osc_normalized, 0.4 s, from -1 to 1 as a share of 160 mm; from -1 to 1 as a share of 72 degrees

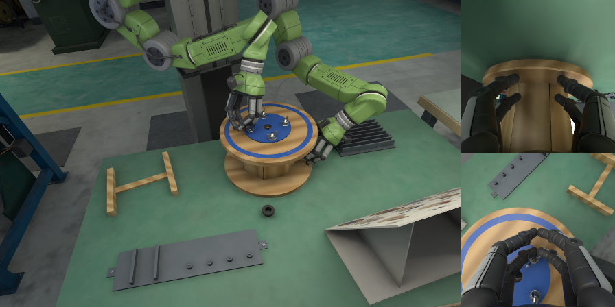R 331 -82 201, 21 -37 -91, -88 -48 -1, 0, tips 19 -7 146, 18 6 146, -18 5 144, -18 -8 146. L 387 116 44, -27 -64 -72, 92 -38 -1, 60, tips 18 38 146, 18 -38 146, -18 -38 147, -18 38 147. Base. Camera 887 -326 660, -68 25 -68, 42 90 -9

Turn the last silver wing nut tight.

[-0.113, 0.147, -0.002, 0.000, 0.000, 0.000, 1.00, 0.000, 0.000, 0.000, 0.000, 0.000, 0.000, 0.000, 0.000, 0.000, 0.000, 0.000, 0.000, -0.001, -0.002, 0.001, 0.000, 0.000, 0.000, 0.06, 0.000, 0.000, 0.000, 0.000, 0.000, 0.000, 0.000, 0.000, 0.000, 0.000, 0.000, 0.000, 0.000, 0.000, 0.000]
